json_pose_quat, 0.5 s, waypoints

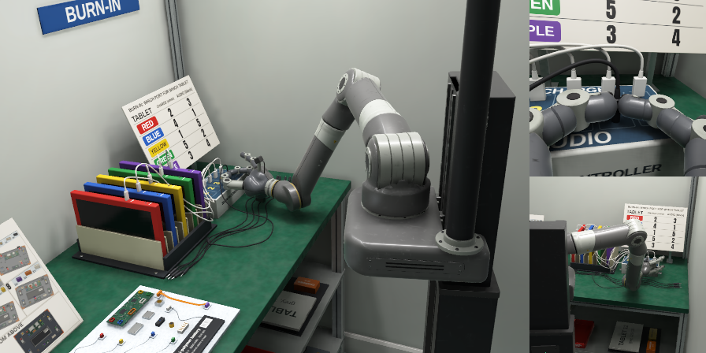R 593 -517 92, 90 -43 6, -43 -90 2, 0, tips 0 -13 158, 30 95 176, 0 11 160, -30 96 175. Base. Camera 108 1139 854, 19 -89 -41, -98 -19 -6
{"arm": {"position": [0.593, -0.517, 0.092], "rotation": [0.169, 0.671, -0.146, 0.707], "gripper": 0.000, "thumb": [0.000, -0.013, 0.158], "index": [0.030, 0.095, 0.176], "middle": [0.000, 0.011, 0.160], "ring": [-0.030, 0.096, 0.175]}, "base": [0.000, 0.000, 0.000]}

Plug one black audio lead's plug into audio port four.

{"arm": {"position": [0.593, -0.517, 0.093], "rotation": [0.168, 0.671, -0.147, 0.707], "gripper": 0.008, "thumb": [0.000, -0.018, 0.158], "index": [0.030, 0.096, 0.176], "middle": [0.000, 0.015, 0.161], "ring": [-0.030, 0.097, 0.175]}}
